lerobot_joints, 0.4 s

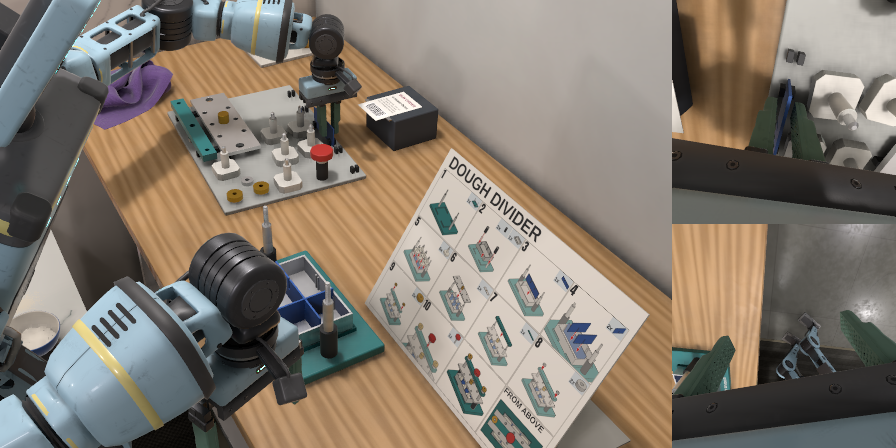R joints 141 64 -93 104 -76 105 -98, 468 -363 1058, 0 0 -100, -64 -77 0, 110. L joints 124 68 -107 69 96 -79 -65, 523 578 863, 1 0 -100, -91 -42 0, 16. Torso joints 385. Base. Camera 577 -953 1789, -2 79 -61, 100 2 -1
{"right_j1.pos": 141.1, "right_j2.pos": 63.8, "right_j3.pos": -92.7, "right_j4.pos": 104.0, "right_j5.pos": -75.8, "right_j6.pos": 104.7, "right_j7.pos": -98.5, "right_grip.pos": 100, "left_j1.pos": 124.2, "left_j2.pos": 68.0, "left_j3.pos": -107.1, "left_j4.pos": 69.2, "left_j5.pos": 96.3, "left_j6.pos": -79.4, "left_j7.pos": -64.8, "left_grip.pos": 15, "t1.pos": 385.4, "forward.pos": 0.0, "left.pos": 0.0, "turn_left.pos": 0.0}

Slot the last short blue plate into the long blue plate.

{"right_j1.pos": 141.1, "right_j2.pos": 63.8, "right_j3.pos": -92.7, "right_j4.pos": 104.0, "right_j5.pos": -75.8, "right_j6.pos": 104.7, "right_j7.pos": -98.5, "right_grip.pos": 100, "left_j1.pos": 124.3, "left_j2.pos": 68.0, "left_j3.pos": -107.1, "left_j4.pos": 69.2, "left_j5.pos": 96.3, "left_j6.pos": -79.6, "left_j7.pos": -64.8, "left_grip.pos": 0, "t1.pos": 385.4, "forward.pos": 0.0, "left.pos": 0.0, "turn_left.pos": 0.0}
